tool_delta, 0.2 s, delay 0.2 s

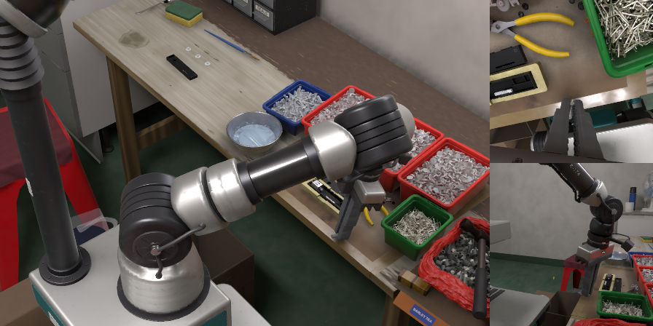R 193 1281 1184, -20 98 -5, 25 0 -97, 7. Camera 1304, -1 67 74, 100 1 0

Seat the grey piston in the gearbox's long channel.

R498484467505510530499
